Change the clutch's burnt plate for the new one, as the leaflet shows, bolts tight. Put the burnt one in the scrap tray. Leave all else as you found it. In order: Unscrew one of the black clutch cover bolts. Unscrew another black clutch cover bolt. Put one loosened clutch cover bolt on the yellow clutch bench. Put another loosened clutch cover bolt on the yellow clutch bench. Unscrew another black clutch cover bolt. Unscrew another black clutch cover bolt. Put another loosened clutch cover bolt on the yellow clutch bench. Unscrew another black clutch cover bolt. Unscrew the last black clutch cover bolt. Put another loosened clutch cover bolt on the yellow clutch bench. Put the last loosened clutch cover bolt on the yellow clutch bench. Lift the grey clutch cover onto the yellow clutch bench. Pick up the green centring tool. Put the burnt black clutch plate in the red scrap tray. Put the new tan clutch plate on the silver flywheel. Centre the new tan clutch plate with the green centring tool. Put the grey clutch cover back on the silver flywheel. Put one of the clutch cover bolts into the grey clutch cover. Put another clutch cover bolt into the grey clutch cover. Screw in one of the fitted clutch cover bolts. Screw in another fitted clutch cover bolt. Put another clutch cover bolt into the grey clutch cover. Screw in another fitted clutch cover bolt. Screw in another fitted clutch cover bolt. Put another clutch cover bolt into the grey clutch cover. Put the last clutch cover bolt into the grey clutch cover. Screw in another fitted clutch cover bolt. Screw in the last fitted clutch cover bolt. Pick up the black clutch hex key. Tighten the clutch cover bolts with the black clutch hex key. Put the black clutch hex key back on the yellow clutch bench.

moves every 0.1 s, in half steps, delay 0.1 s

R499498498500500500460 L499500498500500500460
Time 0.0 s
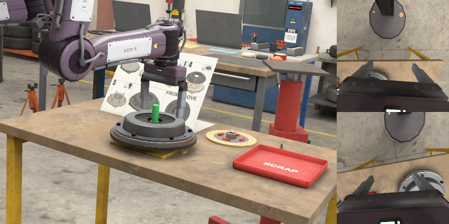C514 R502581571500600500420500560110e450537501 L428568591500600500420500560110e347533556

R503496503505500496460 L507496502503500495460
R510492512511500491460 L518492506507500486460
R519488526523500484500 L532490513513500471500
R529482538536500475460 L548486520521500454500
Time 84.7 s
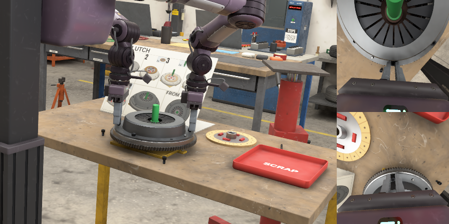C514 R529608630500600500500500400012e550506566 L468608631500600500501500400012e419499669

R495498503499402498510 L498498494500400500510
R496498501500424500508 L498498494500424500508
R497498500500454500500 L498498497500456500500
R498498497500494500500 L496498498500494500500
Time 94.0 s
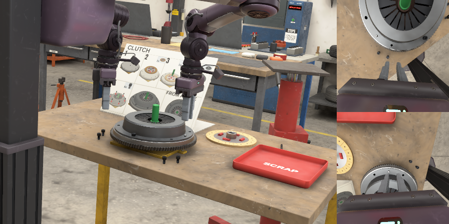C514 R523595613500600500462500408021e554498552 L460595626500600500521500402020e411497673

R507496579500446500500 L547500455500476500500e565492471
R496496581500446497500e475490579 L547500455500478500500e566482465
R484498582502446499500e467488585 L548498457500478500500
R473498580502448499500 L545500456500480500500
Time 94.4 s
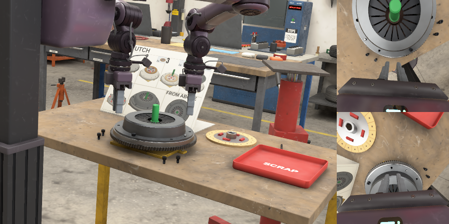C514 R525595633500600500508500400021e548496572 L472595615500600500540500408020e428497663

R462500578502450499500 L542506458500482500500
R458502576502454499500 L535512466500486497500
R460512568500462500500 L523520477500490497500
R470522548500472500500 L511520488500494500500
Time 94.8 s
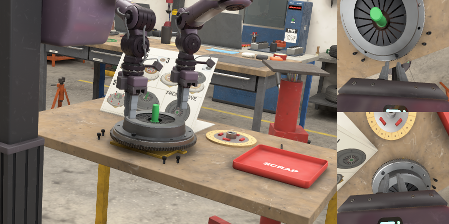C514 R519595649500600500541500409021e541496585 L480597607500600500551500414020e435500658

R483524524502484499500 L503516493
R493518507502494499500 L500510497
hold
R500500497
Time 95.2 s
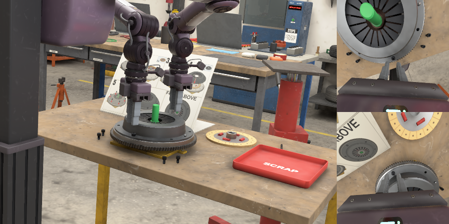C514 R515600656500600500553500415021e535499592 L482601605500600500553500415020e437503655

R499498498
hold
R497504500500506500500 L497504500500504500500
R497512500500514500500 L497512500500512500500
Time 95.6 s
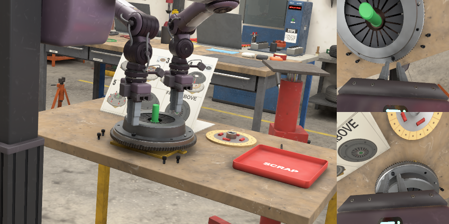C514 R515600656500600500553500415021e535499592 L482600605500600500553500415020e437503655

R498522497500524500500 L497522500500524500500
R498530497500538500500 L497532500502538499500
R498532497500538500500 L497532500500538497500
R498524497500524500500 L497524500499524498500
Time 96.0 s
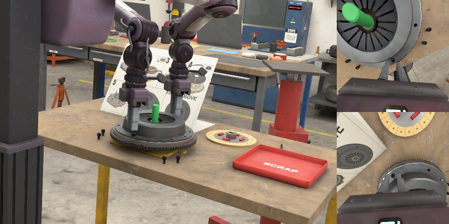C514 R515606656500600500533500405021e534505592 L482606605500600500533500406020e438504654

R497514500500512500480 L497514502500512500480
hold
hold
hold
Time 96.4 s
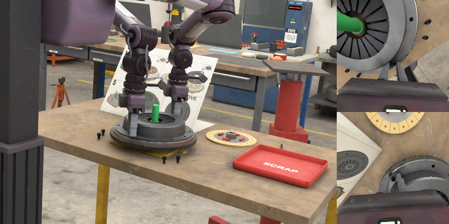C514 R515609656500600500524500403013e534506592 L482609606500600500525500403013e438505653

hold
hold
R497496500502490499500 L499498498500490500500
R497496500502474499500 L498498497500474500500
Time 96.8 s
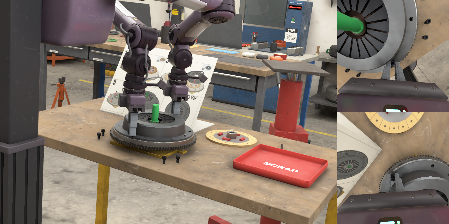C514 R515609656500600500526500403012e534506593 L482609606500600500526500403011e438505653

R497498502500450500500 L499498496500450500500
R495498503500422500500e487478516 L499498496500422500500
R494498502500402500500 L501498494499402498500
R492498503500392500500 L502498496499390498500
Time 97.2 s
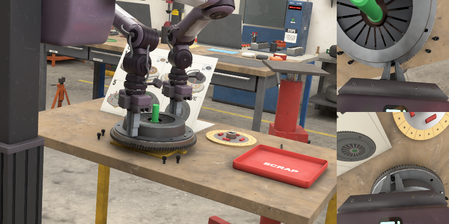C514 R515609656500600500574500433012e532501595 L482609605500600500574500433011e436511654

R493498500502390499500 L502498496500390500500e493522497
R493498500502394499500 L503498498500396500500e500504497
R494498499499412498510 L502498499500412500510
R496498498499438498509 L502498499500438500509e501496502
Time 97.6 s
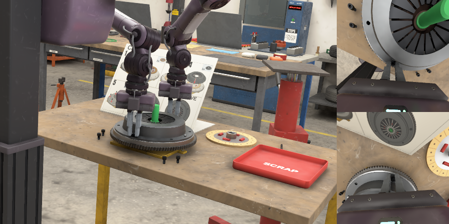C514 R514609657500600500600500498012e530497597 L483609604500600500600500498011e436514653

R499498498500474500500e500508500 Le508480501
R499498498500512500500 L497500500500512500500
R500500497500548500500 L496500498500548500500
R502498499502578499500 L493498497500578500500
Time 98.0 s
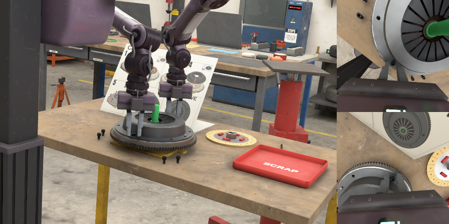C514 R514609657500600500600500500021e530498597 L483609604500600500600500500020e437511653

R502498496500600500500 L493498500500598500500
R502498496500610500500 L491498501500610500500
R502498496500610500500 L492498503499612498500
R503498493500606500500 L495498503499606498500e506476498
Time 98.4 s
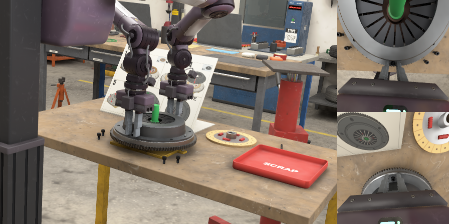C514 R515609656500600500569500428021e533504594 L482609605500600500569500428020e439504653

R501498494500588500480 L495500503500588500480
R499498496500562500500 L497500502500560500500e498504501
R496498498500526500500 L496498501e489522508
R496498501499488498500 L497498500500488500500
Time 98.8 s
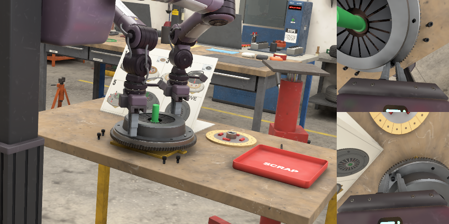C514 R516609656500600500528500404021e534507592 L482609606500600500529500404012e440502653

R496498501499452498500 L498498497500454500500
R494498502500422500500 L499498496499422498500
R492498503500402500500e488472518 L501498494500400500500e490524503
R491498501500390500500e485466520 L501498494500390500500
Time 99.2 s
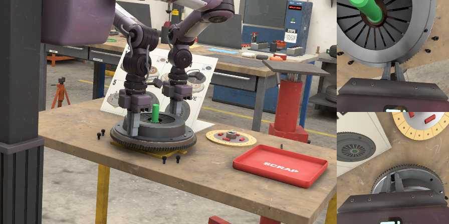C514 R515609656500600500566500425011e533505593 L482609605500600500567500426010e437508654

R493498500500388500500 L502498496500390500500
R492498499500394500500 L502498496500394500500e489532498
R493498497500412500510 L502498499500412500510e494514499
R495498496500438500500 L500498497500438500500e500500500
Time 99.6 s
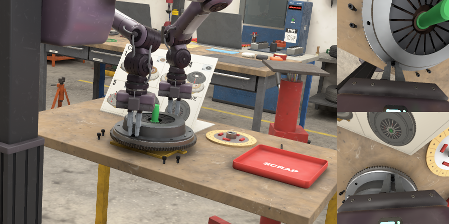C514 R514609657500600500600500505011e530497597 L483609605500600500600500505010e435515653

R498498497500466500500 L499498498500464500500e503494500
R498498497500488500500
L499498498500498500500
L497500500
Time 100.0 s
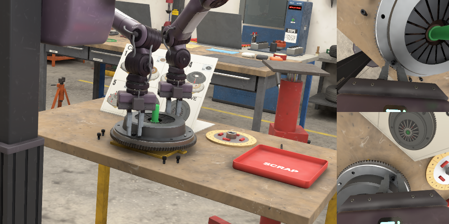C514 R514609657500600500598500520021e530496598 L484609604500600500598500521020e436514653

hold
hold
hold
R499498498500516500500 L497498500500516500500
R500498500500536500500 L496498498500538500500
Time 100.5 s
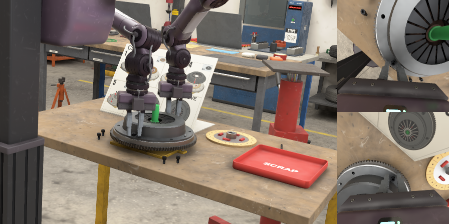C514 R514609657500600500598500518021e530496598 L484609604500600500598500519020e436514653

R502498499500564500500 L494500499500566500500
R503498498500590500500 L494500499499590498500
R505500497500606500500 L493498500499604498500e513456501
R502500496500612500500 L494498502502612499500
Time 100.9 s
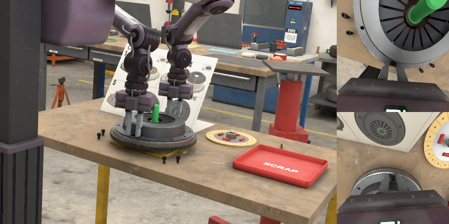C514 R515609657500600500593501463021e532500596 L483609604500600499593500463020e437510653

R501498494499608498500 L495498503502610499500
R501498494499598498480 L494498502500598500480e500488503
R500498497502574499500 L495498503500574500500
R498498497500546500500 L495500503500546500500
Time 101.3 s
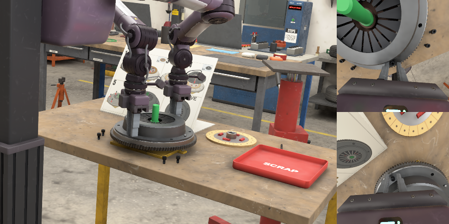C514 R515609656500600500540500408021e533506593 L482609605500600500540500408020e440502652

R496498498500508500500 L497498500500506500500
R496498501500470500500 L498498497500470500500
R494498502500436500500 L498498497500436500500
R494498502500410500500e488474521 L499498496499410498500
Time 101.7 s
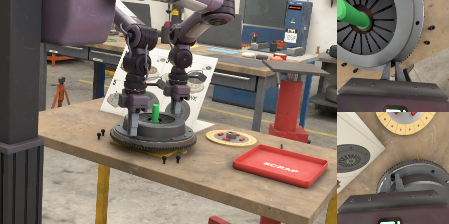C514 R515609656500600500551500414012e534506592 L482609605500600500552500414012e439504653

R492498503500394500500 L501498494499394498500
R491498501499388498500 L502498496500388500500
R493498500502392499500 L502498496500392500500
R493498497500400500510 L503498498500400500510e492522499
